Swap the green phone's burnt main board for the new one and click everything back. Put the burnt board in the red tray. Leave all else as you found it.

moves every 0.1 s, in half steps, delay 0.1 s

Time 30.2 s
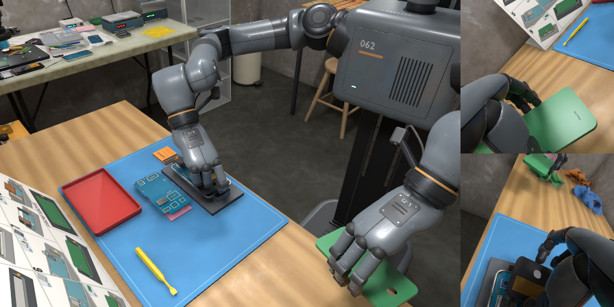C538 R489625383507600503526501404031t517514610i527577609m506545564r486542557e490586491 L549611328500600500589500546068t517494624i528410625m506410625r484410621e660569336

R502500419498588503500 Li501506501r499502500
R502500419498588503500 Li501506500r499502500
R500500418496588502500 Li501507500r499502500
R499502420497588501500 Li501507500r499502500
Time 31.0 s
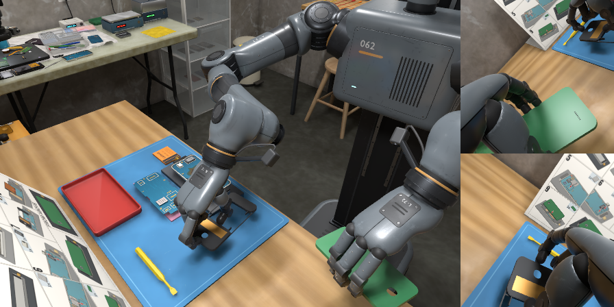C538 R489627352506600494423501436031t517514610i527577609m506545564r486542557e495595461 L549611327500600501589500546068t517494624i528410625m506410625r484410621e660569336

R500542496499508502500 Li501507501r499502500
R500528500e501506503 Li501507501r499502500
R502518501 Li501507500r499502500
Li501507500r499502500
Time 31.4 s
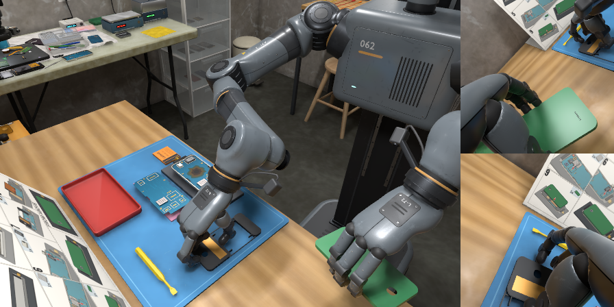C538 R489636349505600492417500444031t517514610i527577609m506545564r486542557e497598458 L549611328500600501589500546068t517494624i527410625m506410625r484410621e660569336

R500504500 Li501506500r499502500
Li501506500r499502500
Li501506500r499502500
Rt501509499i499491497 Li501506500r499502500
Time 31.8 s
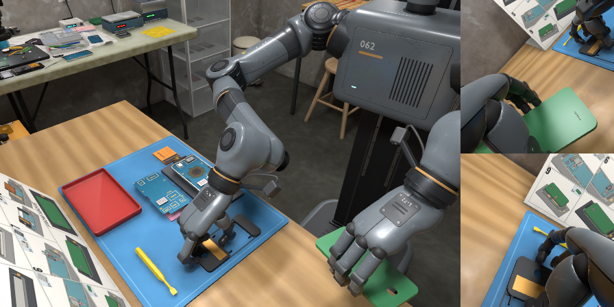C538 R489637350505600492417500444031t517514610i527577609m506545564r486542557e497598458 L549611328500600500589500546068t517494624i528410625m506410625r484410621e660569336

Rt501503500i500497499 Li501506501r499502500
R500500500t500499501i500501500 Li501507501r499502500
Rt500499502i500502500 Li501507500r499502500
R500496500t500498503i500503502 Li501507500r499502500
R500490500t500498503 Li501506500r499502500
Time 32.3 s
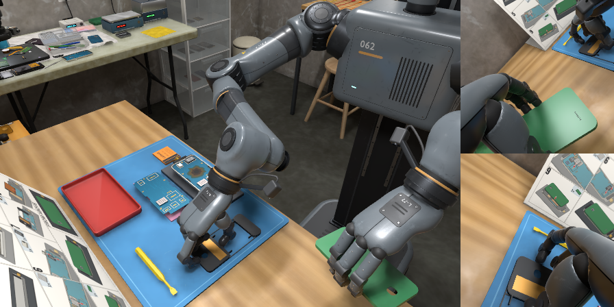C538 R489636350505600492417500444033t517513611i527578609m506545564r486542557e497598458 L549611327500600501589500546068t517494624i527410625m506410625r484410621e660569336

R500486500t500498503 Li501506500r499502500
R500488500t500499501i500502503m500499503r500499502 Li501506500r499502500
Rt500501498i500501502m500499505r500499505 Li501507501r499502500
Rm500500506r500498506 Li501507501r499502500
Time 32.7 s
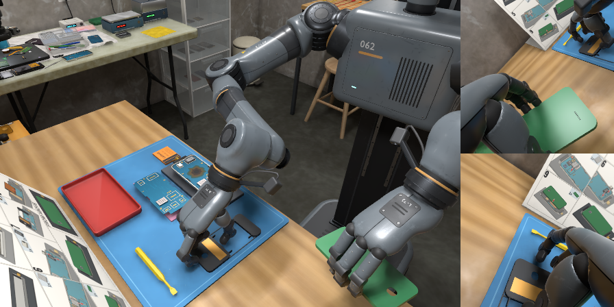C538 R489634350505600492417500444036t517511614i527581613m506545565r487542558e497598458 L549611327500600501589500546068t517494624i528410625m506410625r484410621e660569336

Rm500500506r500499506 Li501507501r499502500
R500496500t500502496i500497496m500499506r500499505 Li501507500r499502500
R499480502t500507496i499492496 Li501507500r499502500
R500464507500494500500t500512497i499488497r500500502 Li501506500r499502500
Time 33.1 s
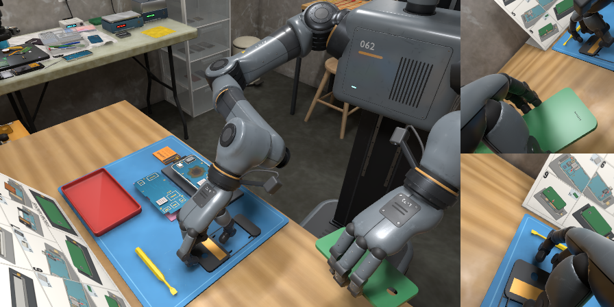C538 R489634349505600492417500444033t517512611i527580612m506544572r487540565e497597458 L549611327500600501589500546068t517494624i527410625m506410625r484410621e660569336

R502460532501470503500t500511499i499490499m500500501 Li501506500r499502500
R499466560500444504500t500510499 Li501506500r499502500
R497480582499424506500t500507500i499495500e471472618 Li501507500r499502500
R499492591499414506500t500497500i500498499e478462625 Li501507500r499502500
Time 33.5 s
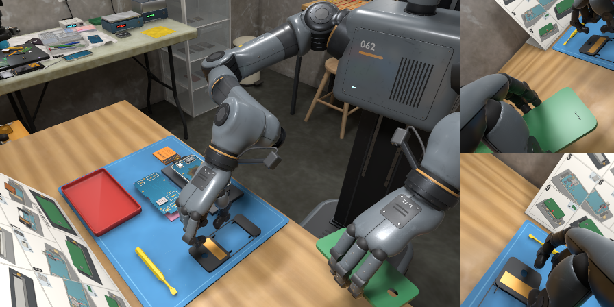C538 R489626358504600493436498423013t517526608i526568609m506544575r487540567e492593474 L549611327500600501589500546068t517494624i528410625m506410625r484410621e660569336

R501498592500412504500t501497499i500495498m500500498r500500498 Li501506501r499502500
R501500592501412505500t501498500i500498500m500501500r500500501 Li501506501r499502500
R499500591501412505500t500503500m500500501r500500501 Li501507501r499502500
R500500589501414503500t500504500m500500501r500500501 Li501507500r499502500
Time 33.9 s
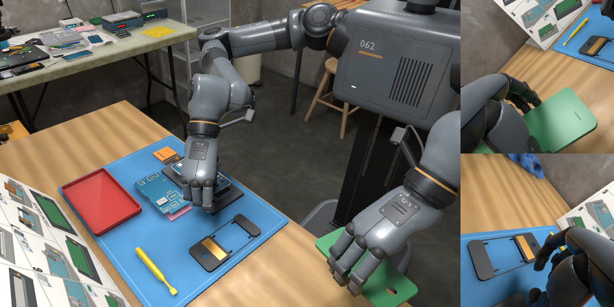C538 R489626378502600496495496400012t518525608i525564608m506544574r487540567e491583496 L549611327500600501589500546068t517494624i528410625m506410625r484410621e660569336

R502500578500424500500t500503499i500497499r500500499 Li501507500r499502500
R500504566502436501500t500506498i499493497m500500497r500500497 Li501506500r499502500
R500508547502454501500t499500500i500499500m500500499r500500499 Li501506500r499502500
R500512528503472499500t499500501i500503501m500500501r500500501 Li501506500r499502500
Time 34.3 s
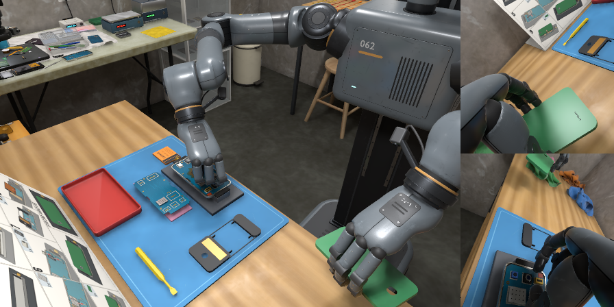C538 R489626393501600497545497411004t518531606i525559607m506544573r487540565e492580503 L549611328500600501589500546068t517494624i528410625m506410625r484410621e660569336

Rt500499501 Li501507500r499502500
R501504503501496498500 Li501507500r499502500
Li501506501r499502500
Li501506501r499502500
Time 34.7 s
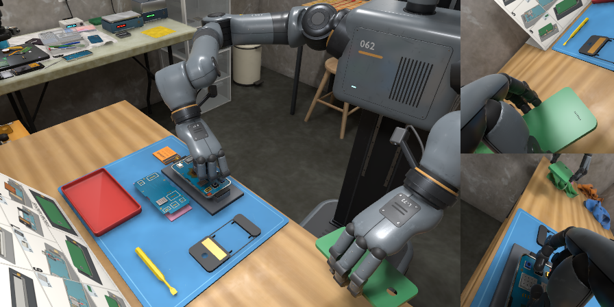C538 R489628395501600497553497415007t517530608i525563609m506544575r487540567e492580502 L549611327500600501589500546068t517494624i528410625m506410625r484410621e660569336

Li501507501r499502500
R499506502 Li501507500r499502501
R501512503 Li501507500r499502501
R502514501 Li501506500r499502500
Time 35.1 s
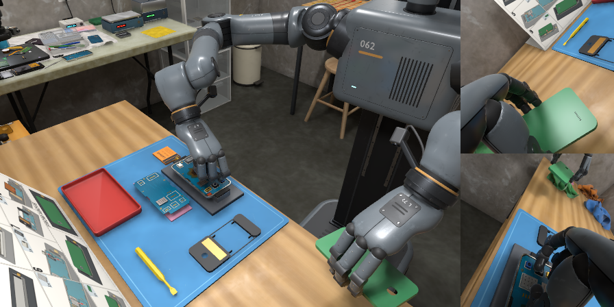C538 R489628395501600497553497415007t517530608i525563609m506544575r487540567e492580502 L549611327500600501589500546068t517494624i527410625m506410625r484410621e660569336

R502510501 Li501506500r498501500
R500506500 Li501506500r498501500
Li501507500r499502500
Ri500500501 Li501507500r498502500
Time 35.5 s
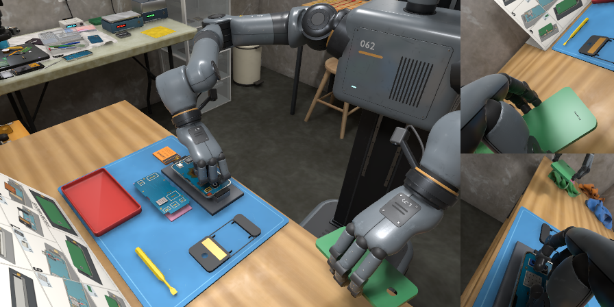C538 R489630395502600497553497415007t517530608i525563608m506544575r487540567e492581502 L549611327500600501589500546068t517494624i528410625m506410625r483409621e660569336

Li501506501r498502500
Rt500504500i500498501 Li501506501r499502500
Rt500505500i500496501 Li501507501r498502500
Ri500496500 Li501507500r498502500
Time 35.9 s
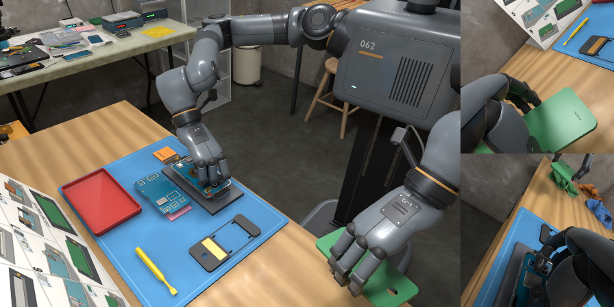C538 R489630395502600497553497415006t517531608i525562609m506544575r487540567e492581502 L549611328500600501589500546068t517494624i528410625m506410625r484410621e660569336

Rt500499500i499495500 Li501507500r498502500
Rt500499499i500499499 Li501506500r498502500
Rt501503498i500496498m500500499r500500499 Li501506500r498502500
Rt501507497i499494497m500500497r500500497 Li501506500r498502500
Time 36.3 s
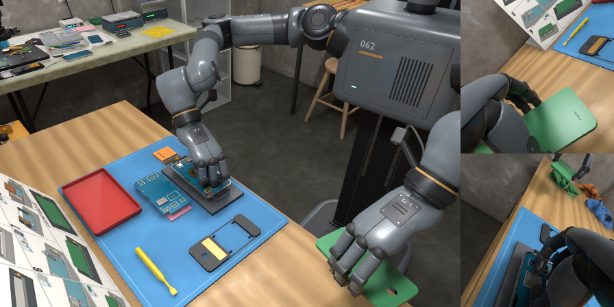C538 R489630395502600497553497415004t517531607i525559608m506544575r487540567e492581502 L549611327500600501589500546068t517494624i528410625m506410625r484410621e660569336

Rt501510496i499492496 Li501507500r498502500
Rm500500497r500500497 Li501507500r498502500
Ri499491496m500500497r500500497 Li501506501r498502500
Rm500500497r500500497 Li501506501r498502500
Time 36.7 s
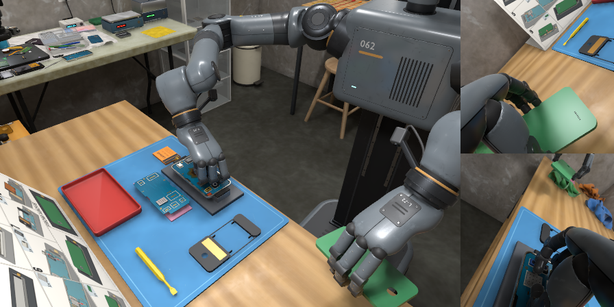C538 R489630396502600497553497415004t517531608i525559609m506544571r487540563e492581502 L549611328500600501589500546068t517494624i528410625m506410625r484410621e660569336

Rm500500497r500500497 Li501507501r498502500
Rm500500497r500500497 Li501507500r498502500
R500500500 Li501507500r498502500
R502492497m500500497r500501498 Li501506500r498502500
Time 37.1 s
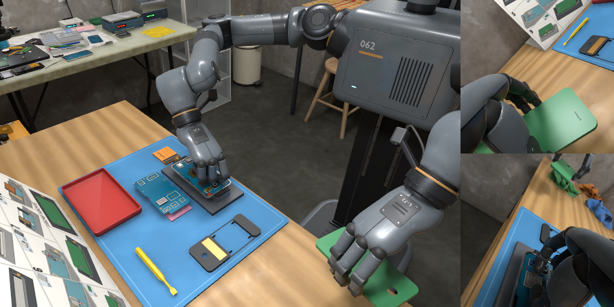C538 R489630396502600497553497415004t517531608i525559609m506544567r487540559e492581502 L549611327500600501589500546068t517494624i527410625m506410625r484410621e660569336

R511482490 Li501506500r498502500
R531480467 Li501506500r498502500
R554486446t502510496m500501498r500501499 Li501507500r498502500
R569492427t501507497i499494497 Li501507500r498502500
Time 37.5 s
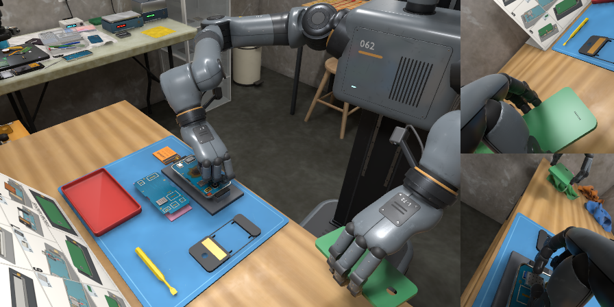C538 R495627389502600498553497415004t517531608i525559609m506544565r487542557e491583497 L549611328500600500589500546068t517494624i528410625m506410625r484410621e660569336

R575496422t501505498i500496498r500501499 Lt500487500i501506501r498502500
R575500422e494516424 Li501506501r498502500
R574504423t501506497i499495497 Li501507500r498502500
R565518434t501507497i499494496 Li501507500r498502500
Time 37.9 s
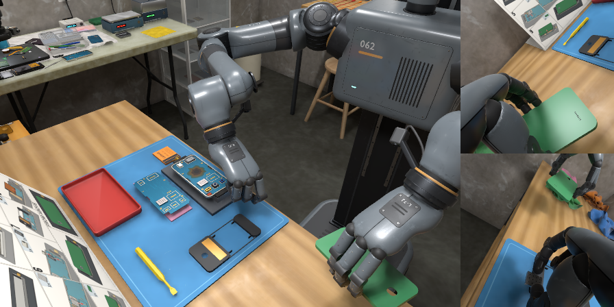C538 R511627372502600498553497415004t517531608i525559609m506545564r486542557e490587481 L549611327500600500589500546068t517494624i527410625m506410625r484410621e660569336

R550536448t501508497i499493496 Li501506500r498502500
R528544470t501509496i499492495 Li501506500r498502500
R510542492t502510496 Li501506500r498502500
R502532501t502509496i500493496 Li501506500r498502500
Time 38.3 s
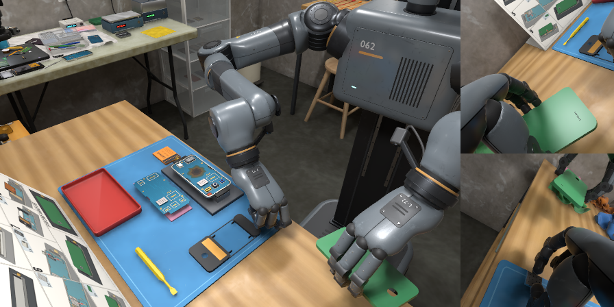C538 R519635365502600498553497415004t517531608i525559609m506545564r486542557e492592474 L549611327500600501589500546068t517494624i527410624m506410625r484410621e660569336

R499518502t501506498i499495498 Li501506501r498502500
R500508500t501505498i500496498 Li501506501r498502501
Li501507500r498502501
Rt501506498i500495498 Li501507500r498502500
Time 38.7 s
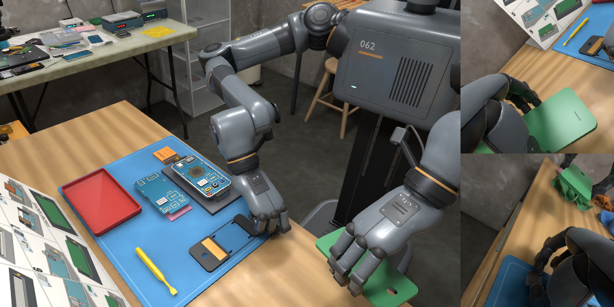C538 R519637365502600497553497415004t517531608i525559609m506545564r486542557e492593474 L549611328500600500589500546068t517494624i527410625m506410625r484409621e660569336

Rt501507497i499494497 Li501506500r498501500
R499502502502500501500t501505498i500495498 Li501506500r498501500
Rt500502499i500498499 Li501506500r498502500
R500500500t500499500i500501500 Lt501487499i501506500r498502500
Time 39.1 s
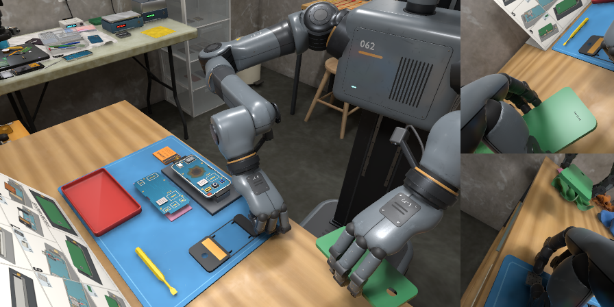C538 R519637365501600498553497415004t517531608i525559609m506545564r486542557e492593474 L549611327500600501589500546068t517494624i528410624m506410625r483409621e660569336

R499498502t500498500i500502500 Li501506501r498502500
R497494501t500497500i500503500 Li501506501r498502500
R498482499t500498500i500504500m500499504r500499503 Lt501487500i501507501r498502500
R499468502m500499507r500499505 Li501507500r498502500
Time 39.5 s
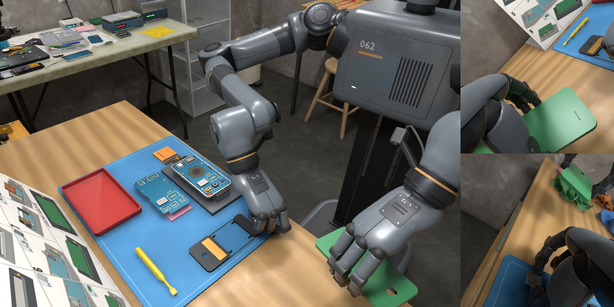C538 R518636365501600498553498415008t517529608i525562609m506545564r487542557e492592474 L549611327500600501589500546068t517494623i528410625m506410625r484409621e660569336

R489452510t500501500m500499507r500499505 Li501507500r498502500
R475444522m500500506r500499506 Li501506500r498502500
R454460542502500501500m500500504r500499505 Li501506501r498502500
R436482560503500502500m500500503 Li501506501r498502500
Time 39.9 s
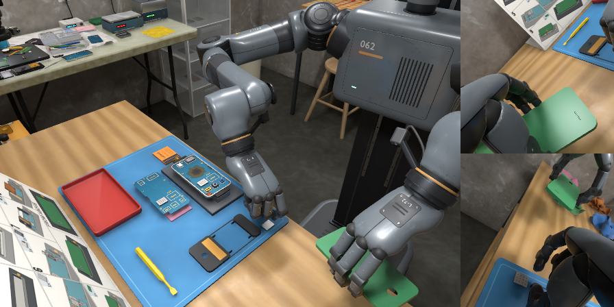C538 R513626370500600498553498415008t517529608i525564609m506544573r487540565e490587479 L549611327500600501589500546068t517494624i528410625m506410625r484410621e660569336

R429496567504500500500r500500502e496474561 Li501507500r498502500
R427500566504500500500m500500501 Li501507500r498502500
R433502560503500502500 Li501507500r498502500
R443504552503500502500 Li501506500r498502500
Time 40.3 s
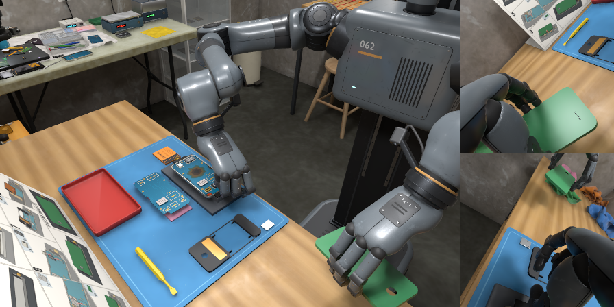C538 R499626382500600500553500415008t517529608i525564609m506544574r487540567e490583489 L549611328500600501589500546068t517494624i527410625m506410625r484410621e660569336

R459508536503500502500 Li501506500r498502500
R475512522 Li501506500r498502500
R489510510 Li501507501r498502500
Li501507501r498502500
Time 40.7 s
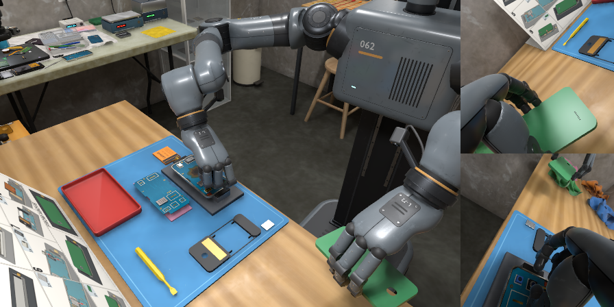C538 R491628390499600502553502415008t517529608i525564609m506544575r487540567e490582496 L549611327500600501589500546068t517494624i528410625m506410625r484410621e660569336

Li501507501r498502500
Li502507500r498502500
Li502507500r498502500
R500506500 Li502506500r498502500
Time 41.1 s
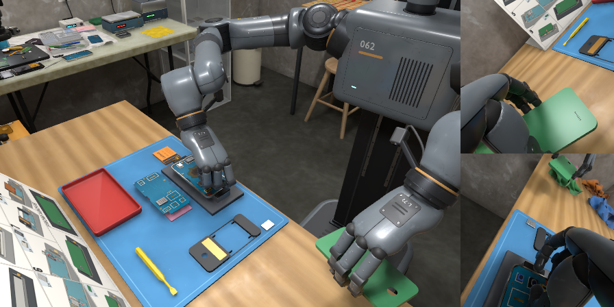C538 R491628390498600502553502415008t517529608i525564609m506544575r487540567e490582496 L549611327500600501589500546068t517494624i527410625m506410625r484410621e660569336

R500510500 Li502506500r498502500
R500512500 Li502506500r498502500
R500510500 Li502507500r498502500
R500508500 Li502507501r498502500
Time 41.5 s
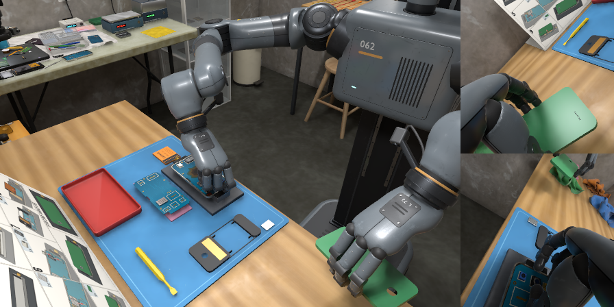C538 R491630389498600502553502415008t517529608i525564609m506544575r487540567e491583495 L549611327500600501589500546068t517494624i528410625m506410625r484410621e660569336

Li502506501r498502500
Li502507501r498502500
Li502507500r498502500
Rt501502500i500497500 Li502507500r498502500
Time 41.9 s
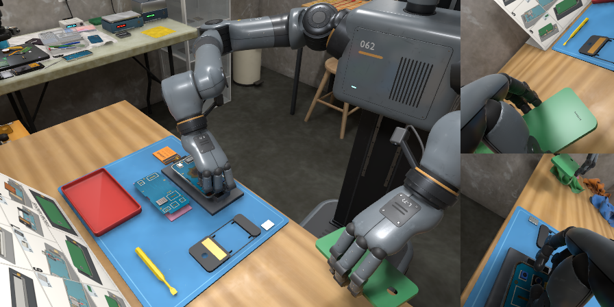C538 R491630389498600502553502415008t517529608i525564609m506544575r487540567e491583495 L549611327500600501589500546068t517494624i527410625m506410625r484410621e660569336

Rt500504500i499495500 Li502506500r498502501
Li502506500r498502501
Rt500503500i500495500 Li502507500r498502500
Rt500502500i499495500 Li502507500r498501500
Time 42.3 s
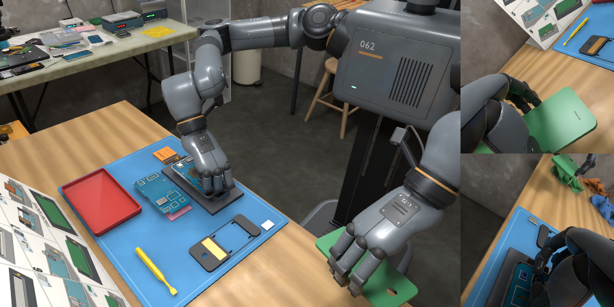C538 R491631389498600502553502415002t517533608i525559609m506544575r487540567e491583495 L549611327500600501589500546068t517494624i528410625m506410625r484410621e660569336

Rt500497500i499495500 Li502506501r498501500
Rt501501498i500498498 Li502506501r498502500
Rt501504498i500496497m500500497r500500497 Li502507501r498502500
R499500502t501503499i500498498 Li502507500r498502500
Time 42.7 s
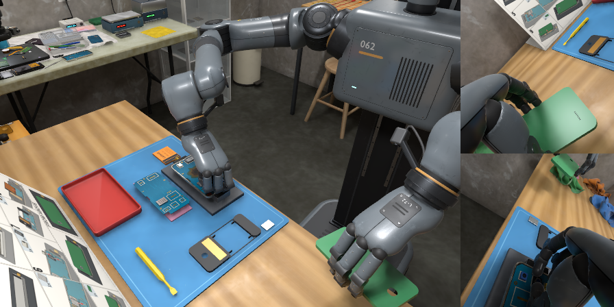C538 R491630389498600502553502415001t517533607i525556609m506544574r487540566e491583495 L549611327500600501589500546068t517494624i528410625m506410625r484410621e660569336

Rt500504499i499496498m500500497r500500497 Li502507500r498502500
Rm500500497r500500497 Li502507500r498502500
Li502507500r498502500
Rt501504499i500495498m500500498r500501498 Li502506500r498502500
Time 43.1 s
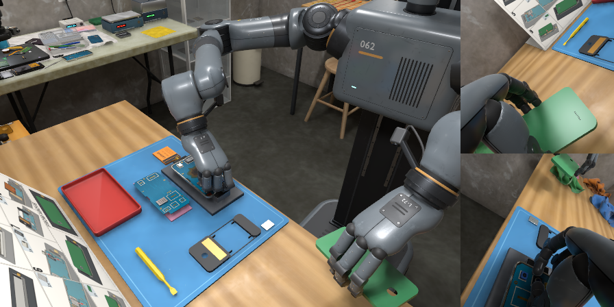C538 R491630389498600502553502415000t517533607i525557609m506544570r487541562e491583495 L549611327500600501589500546068t517494624i527410625m506410625r484410621e660569336

Rt501505498i500494497m500500498 Li502506500r498502500
Ri500493496r500501498 Li502507501r498502500
Rt501506498m500500498 Li502507501r498502500
R500498500t501507498i500492496m500501498r500500498 Li502507501r498502500
Rt501508497i499491495m500501498 Li502507500r498502500
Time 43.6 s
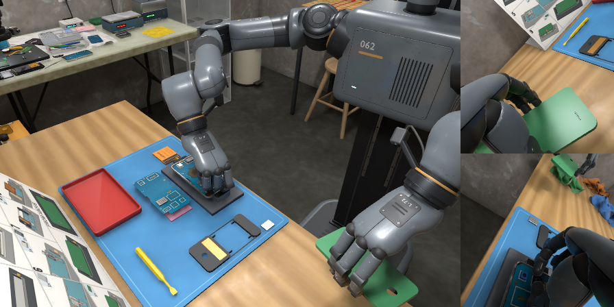C538 R491630389498600502552502415000t517534608i525557609m506544567r487542559e491583495 L549611327500600501589500546068t517494624i528410625m506410625r484410621e660569336

R500498500 Li502507500r498502500
Rt501509496i499490494m500500498r500501499 Li502507500r498502500
R500496500 Li502506500r498502500
Li502506500r498502500
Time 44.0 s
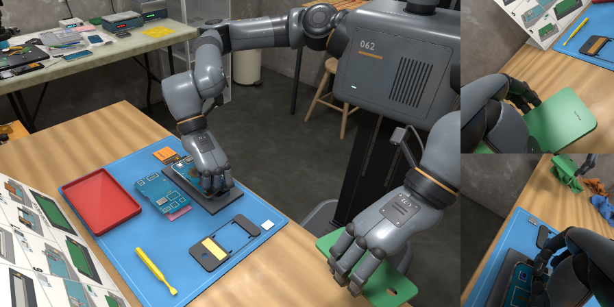C538 R491630389498600502552502415001t517534608i525557610m506545565r487542558e491583495 L549611327500600501589500546068t517494624i527410625m506410625r484410621e660569336

Li502507500r498502500
R499498497m500500499r500500499 Li502507501r498502500
R492488481 Li502507501r498502500
R487480460 Li502507501r498502500
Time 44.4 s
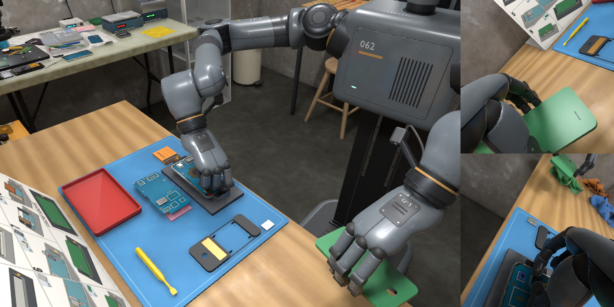C538 R491629388498600502552502415001t517534608i525557610m506545564r486543557e490583494 L549611328500600500589500546068t517494624i528410625m506410625r484410621e660569336

R479486434 Li502507500r498502500
R473500416 Li502507500r498502500
R477522426 Li502507500r498502500
R482542445500498500500e506512440 Li502506500r498502500
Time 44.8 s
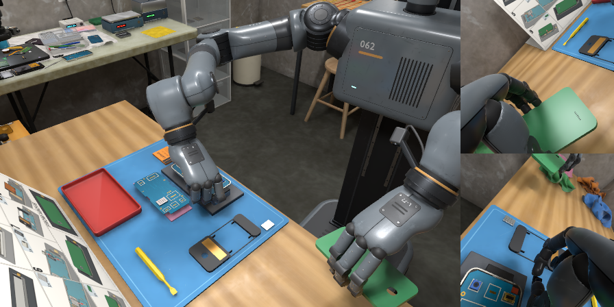C538 R486629372499600502553503415001t517534608i525556610m506545563r486543557e490586477 L549611327500600500589500546068t517494624i527410625m506410625r484410621e660569336

R490546473e505512468 Li502506500r498502500
R498538492 Li502507500r498502500
R502526501 Li502507501r498502500
R500516500 Li502507501r498502500
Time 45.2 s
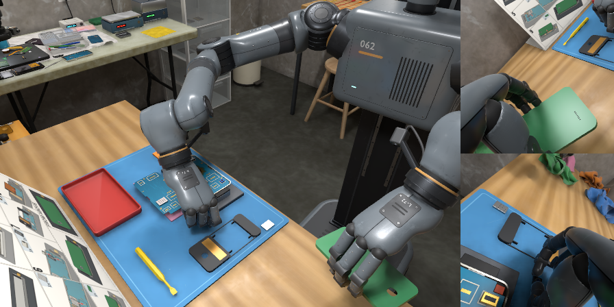C538 R485636369499600502553503416001t517534608i525556610m506545563r486543557e491588473 L549611327500600500589500546068t517494624i528410624m506410625r484410621e660569336

R500508500 Li502507501r498502500
Li502507500r498502500
Li502507500r498502500
Li502507500r498502501
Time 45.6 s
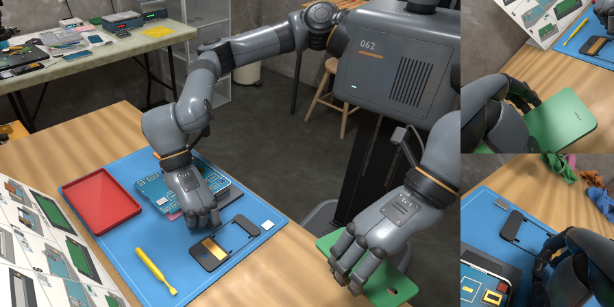C538 R485637369499600502553502415001t517534608i525557610m506545563r486543557e491589473 L549611328500600500589500546068t517494624i527410625m506410625r484410621e660569336

Rt501507497i499492496 Li502506500r498502501
Rt501503499i500497499 Li502506500r498502500
R499502502t500499500i500501500 Li502507501r498501500
R499500502t500498500i500502500 Li502507501r498501500
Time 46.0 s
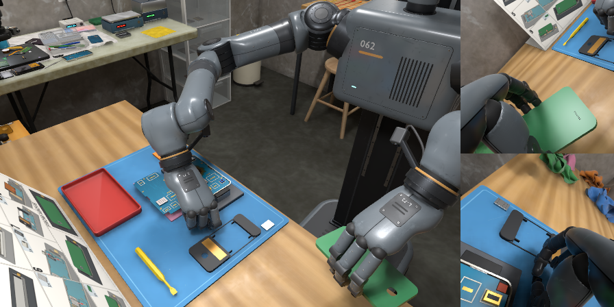C538 R485637369499600502553502415001t517533608i525557610m506545563r486543557e491589473 L549611328500600501589500546068t517494624i528410625m506410625r484410621e660569336

R500496500t500497500i500503500 Li502507501r498502500
R500482500t500497500i500503500 Li502507500r498502500
R502466504t500499500i500503500m500499503r500499502 Li502507500r498502500
R507450516t500501500m500500506r500499505 Li502507500r498502500
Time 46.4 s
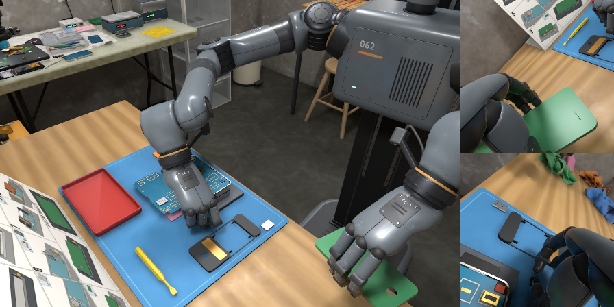C538 R485634369499600502553502415005t517530608i525560610m506544564r487542557e491588473 L549611327500600501589500546068t517494624i527410625m506410625r484410621e660569336

R514444532m500500506r500498506 Li502506500r498502500
R525458559i500500499m500500506r500499506 Li502506500r498502500
R536482580m500500505r500499505 Li502507500r498502500
R538498584m500500504 Li502507501r498502500
